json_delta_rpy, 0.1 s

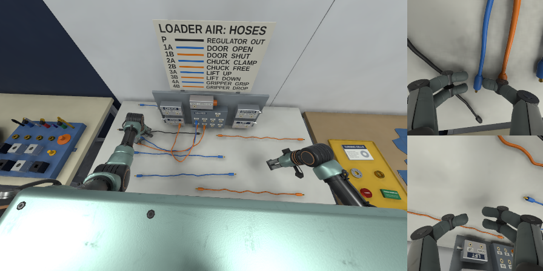R 369 -341 126, 23 12 -96, -48 88 0, 22, tips 0 -20 129, 12 19 130, -12 19 130. L 532 422 8, 9 23 -97, -91 41 1, 22, tips 0 20 130, 12 -19 130, -12 -19 131. Base. Camera 118 2 787, 50 3 -86, 6 -100 0

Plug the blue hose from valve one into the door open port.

{"right": {"grip": 0.18}, "left": {"position": {"x": 1.4, "y": -0.1, "z": -1.0}, "rotation": {"roll": 0.2, "pitch": 0.0, "yaw": -0.8}}}
